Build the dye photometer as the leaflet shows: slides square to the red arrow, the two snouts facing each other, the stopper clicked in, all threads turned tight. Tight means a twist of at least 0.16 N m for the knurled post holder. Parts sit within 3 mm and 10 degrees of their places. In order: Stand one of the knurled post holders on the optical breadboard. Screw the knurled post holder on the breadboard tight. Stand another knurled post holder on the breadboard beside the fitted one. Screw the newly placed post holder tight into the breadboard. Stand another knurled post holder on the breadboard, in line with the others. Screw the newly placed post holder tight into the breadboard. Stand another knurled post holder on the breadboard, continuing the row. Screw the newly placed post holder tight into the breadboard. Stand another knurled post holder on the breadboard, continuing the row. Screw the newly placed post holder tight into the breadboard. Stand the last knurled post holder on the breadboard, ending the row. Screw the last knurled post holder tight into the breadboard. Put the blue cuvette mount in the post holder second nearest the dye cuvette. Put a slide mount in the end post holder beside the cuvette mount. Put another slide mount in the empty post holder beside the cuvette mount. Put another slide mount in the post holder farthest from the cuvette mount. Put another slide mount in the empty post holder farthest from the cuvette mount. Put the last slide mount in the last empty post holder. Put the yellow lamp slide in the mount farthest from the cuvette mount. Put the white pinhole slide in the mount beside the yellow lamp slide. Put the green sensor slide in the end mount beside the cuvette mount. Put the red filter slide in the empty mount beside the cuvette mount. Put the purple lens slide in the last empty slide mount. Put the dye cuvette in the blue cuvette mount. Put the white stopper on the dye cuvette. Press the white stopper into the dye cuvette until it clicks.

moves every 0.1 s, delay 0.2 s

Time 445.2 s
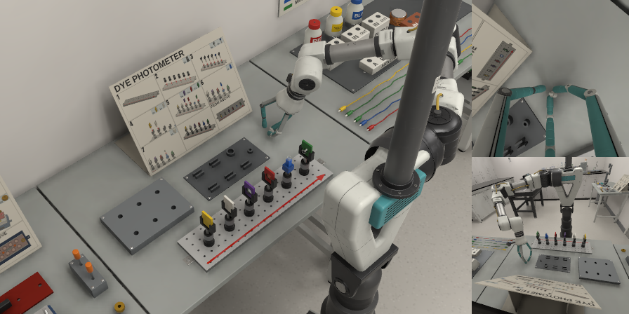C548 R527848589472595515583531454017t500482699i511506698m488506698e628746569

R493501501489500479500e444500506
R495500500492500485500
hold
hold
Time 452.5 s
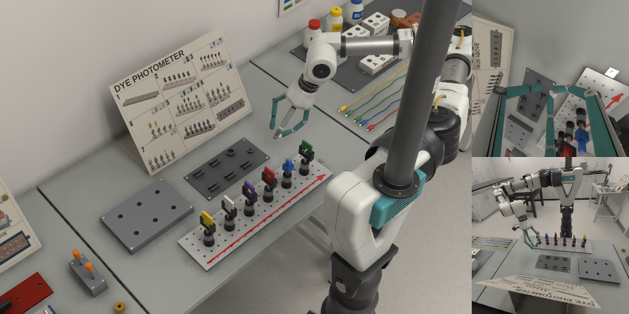C548 R532825561470595494553511416023t500473699i511506699m489506699e641747565

R503471461470511476500
R503472460470510474500e460501510
R503475462472510474500
R502488466476508477500
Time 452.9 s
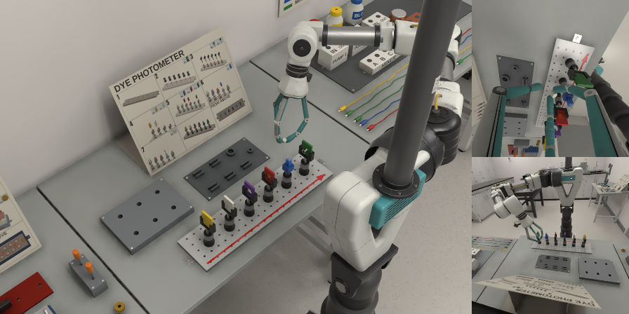C548 R535816547491593464540470413023t500473699i511506699m489506699e628747569

R502501473481506481500
R502507482488504487500
R501505490
hold
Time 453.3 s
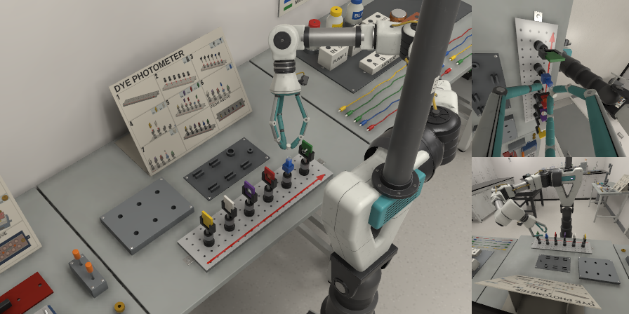C548 R537812536508581442521441422023t500473699i511506699m489506699e619750570

hold
hold
hold
R500501499
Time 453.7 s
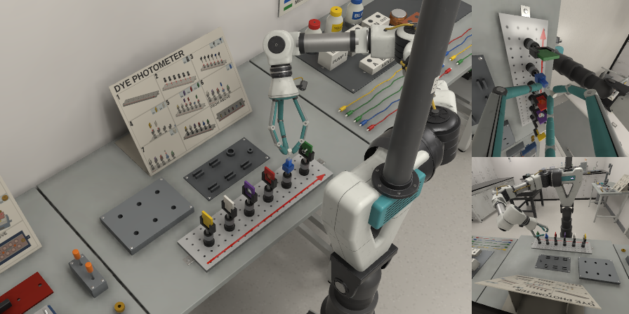C548 R537813534511578439518438424023t500473699i511506699m489506699e618750570

R500503499
R500505498
R500505498
hold
hold
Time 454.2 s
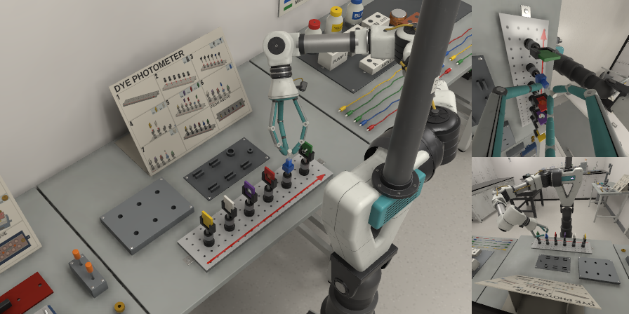C548 R537814534511578439518438424023t500473699i511506699m489506699e618751570

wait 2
R501499499
R501500499
R501501499
R500502498
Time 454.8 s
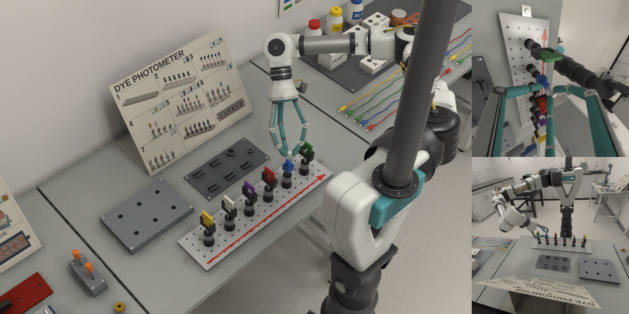C548 R537815534511578439518438424023t500473699i511506699m489506699e618751570

R500503498
R500503498
R500502499
hold
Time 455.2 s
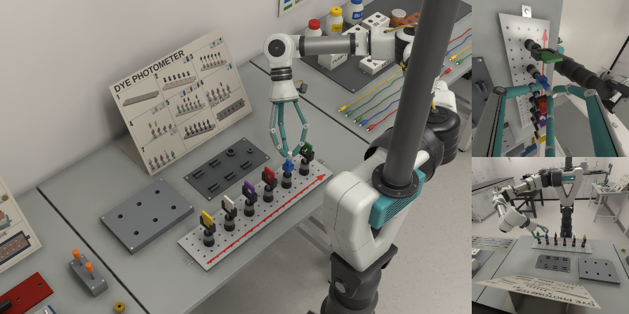C548 R537816534511578439518438424023t500473699i511506699m489506699e618752570

hold
hold
Ri504502499m496502499
Ri503502499m497502499
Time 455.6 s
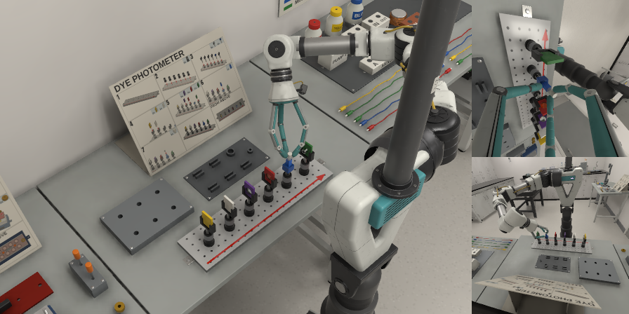C548 R537816534511578439518438424023t500473699i511506699m489506699e618752570

Ri503502499m497502499
Ri504503501m496503501
Ri503502501
hold
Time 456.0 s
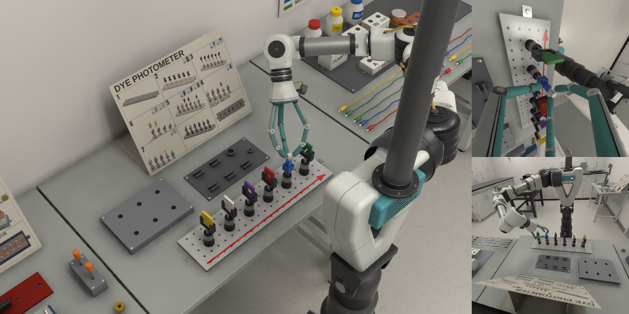C548 R537816534511578439518438424029t500473699i515509698m485509698e618752570

Ri500500501m500500501
Ri500500501
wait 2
R500494498t500502500i501500500m499501500
R500489498502500501500t500505500
R500485496509499502500
R500485493518499503500t500501500i498499500m502499500
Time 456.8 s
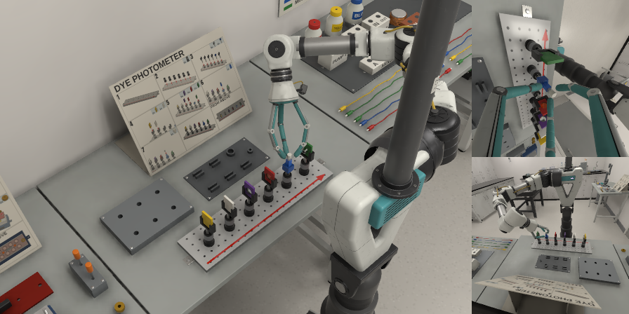C548 R538816534511578439518438424031t500474699i518510700m482510700e618751570

R501487490525499504500t500504499i493496498m507495498
R501489489529500505500t500501500i500501500m499500500
R501491489530500506500m497501500
R501492489530500506500t500499501
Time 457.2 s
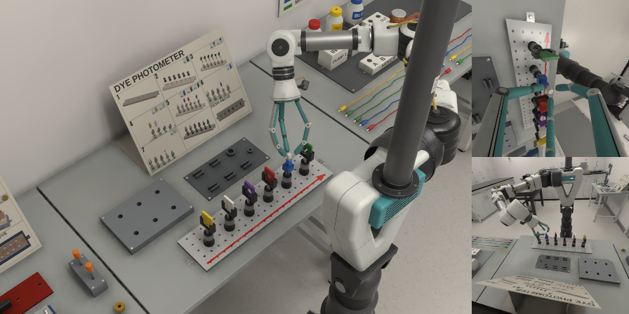C548 R538812534509589454521454414022t500479699i514508699m486508699e621745570

R501492489530499505500
R500493489528499505500i501500500
R500494492521499504500
hold
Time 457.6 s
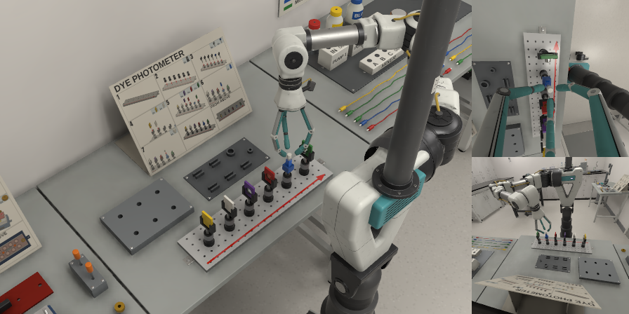C548 R538811533503599486523485404029t500479700i517511699m482510699e619739571

hold
hold
hold
R500499498
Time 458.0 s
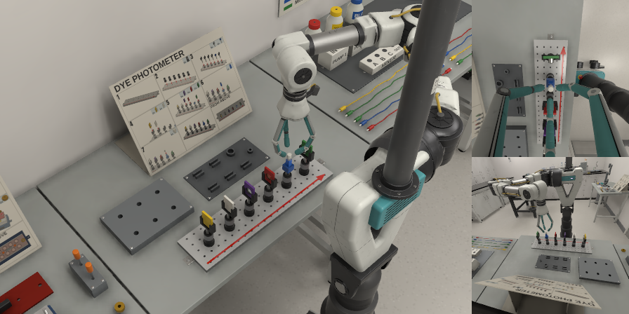C548 R538810532500600500524500403029t500479700i518511699m482510699e617737571

Rt500503500i498499500m502499500
Rt500506500i496497500m504498500
Rt500506500
Rt500506500i496498500m504498500
Rt500506500i496498500m504498500
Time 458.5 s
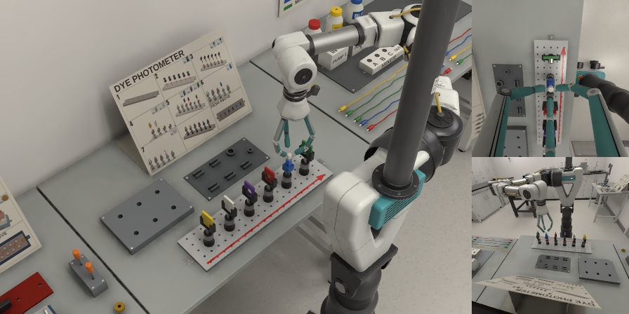C548 R538810532500600500524500403022t500483700i515509699m484509699e617737571

Rt500506500i496498500m504498500
Rt500506500i496498500m504498500
Rt500506500i496498500m504498500
Rt500506500i496498500m504498500
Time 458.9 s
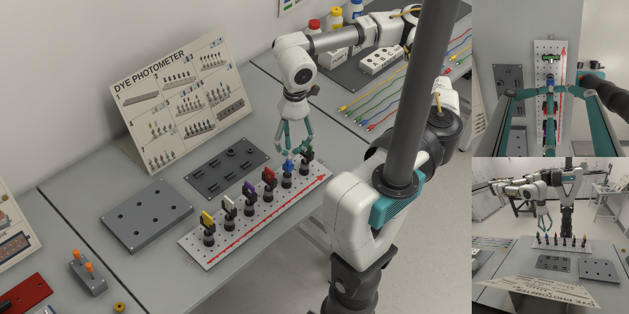C548 R538810532500600500524500403010t500491700i511506699m489506699e617737571

Ri496497500m504498500
Ri496497500m504498500
Ri495497500m504497500
Rm505497500
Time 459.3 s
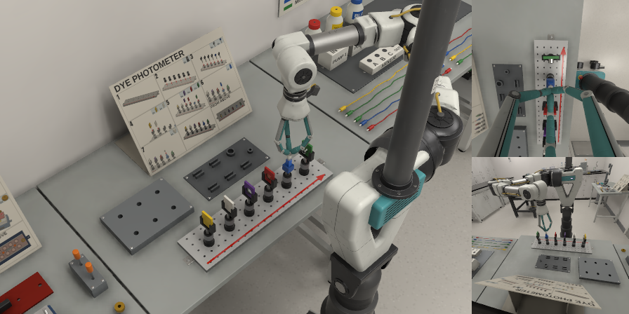C548 R538810532500600500524500403000t500496700i506504701m494504700e617737571

Rt500505498i494496497m505497498
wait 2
Rt500506497i493495497m506496497
hold
R500501498t500506498
R500503498
R500505498
R500506498t500505498i493496498
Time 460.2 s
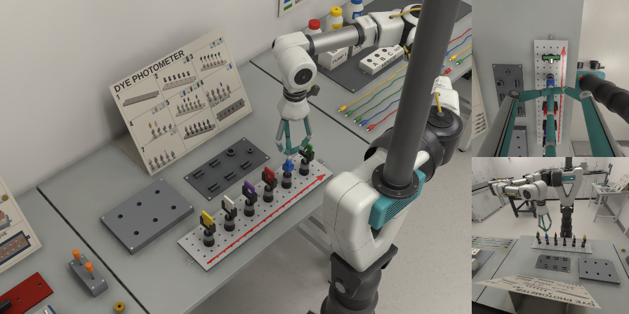C548 R538811532500600500524500403000t500496700i505504700m495504700e617737571

R500506498e502500499
R500507498i494496497
R500508498
R500510499
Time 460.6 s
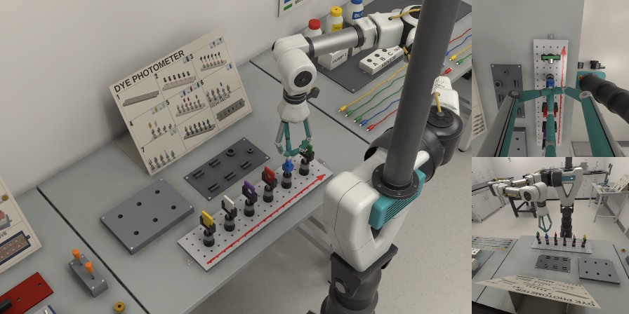C548 R538812532500600500524500403000t500496700i505504700m495504699e617737571

R500513499t500506498i493495498
R500514499
R501514499
hold
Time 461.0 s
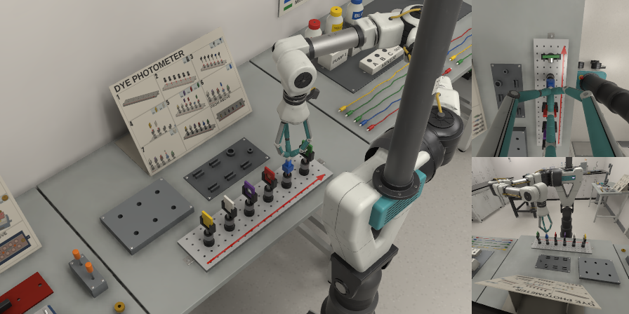C548 R537813532499600500524500403000t500497699i505504699m495504699e617737571

hold
hold
R501510499
R501504499t500507499
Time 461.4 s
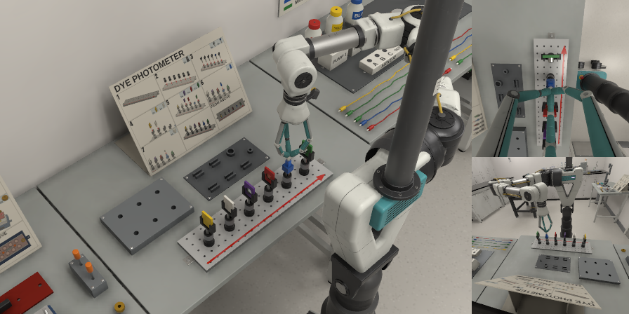C548 R537813532499600500524500403000t500497699i506505700m495505698e617738571

R501499499
R501495499
R501490498
R501486498
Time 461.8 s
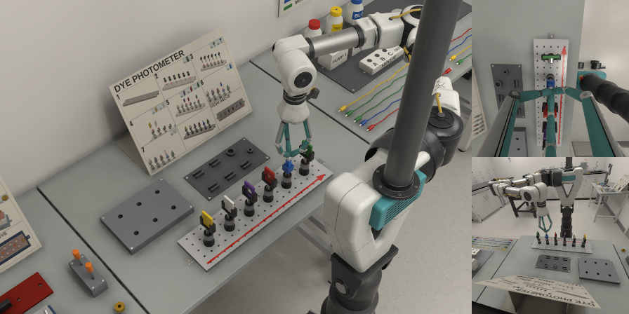C548 R538812532500600500524500403000t500497700i506505700m494505699e617737571

Rt500505498
R500492498
hold
Rt500505498
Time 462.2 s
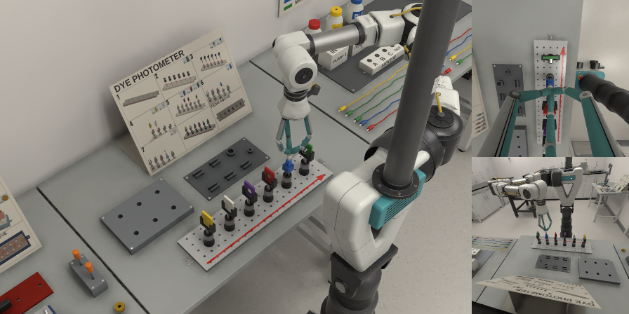C548 R538809532500600500524500403000t500497700i505504700m494504699e617736571

hold
hold
R500487499500501500500t500501499i497497498m503498499
R501474499500504500500t500486500i510505499m490505500
R505459499500516500500t500475500i525514500m475514501
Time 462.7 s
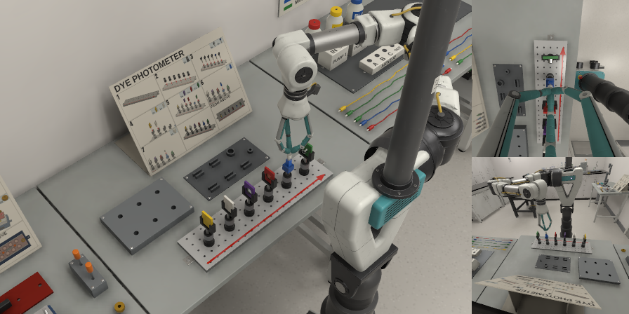C548 R538808532500600500524500403000t500496700i505504700m494504699e617736571

R509451499500528500500t500466500i529517500m471516500
R513445500500539499500
R514446500500542499500e516475495
R510460500500532499500e513480496
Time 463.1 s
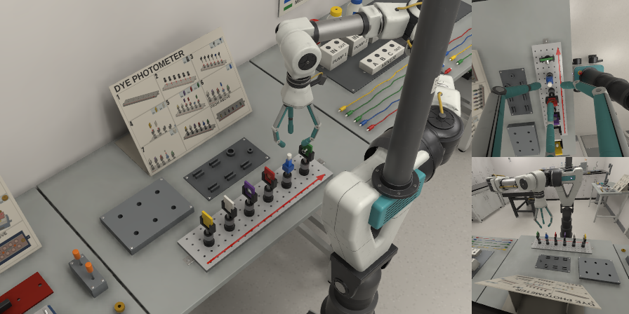C548 R540795533499600500500500400065t500461700i533520700m466519700e620730570

R506477499
R502491499500508499500
hold
R500499498500501500500
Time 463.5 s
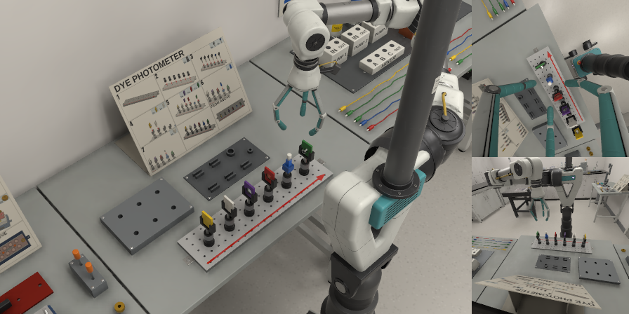C548 R543785533500600500472500404070t500459700i536521699m464520699e622725570

hold
hold
hold
hold
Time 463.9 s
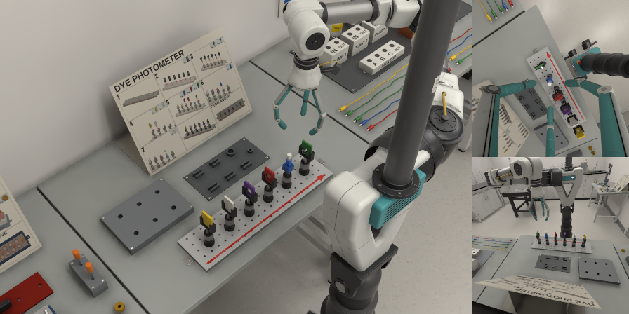C548 R543785533500600500471500404070t500459700i536521699m464520699e622725570

hold
hold
hold
hold
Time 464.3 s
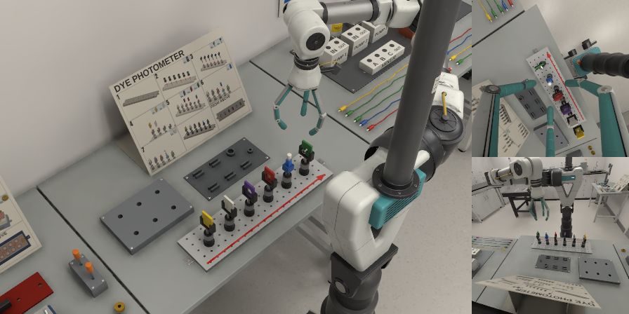C548 R543785533500600500471500404070t500459700i536521699m464520699e622725570

hold
hold
hold
hold
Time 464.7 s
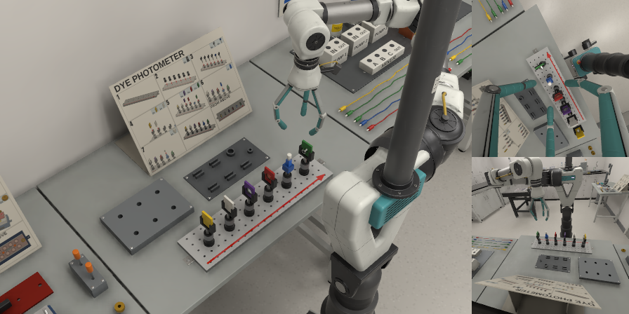C548 R543785533500600500471500404070t500459700i536521699m464520699e622725570

done
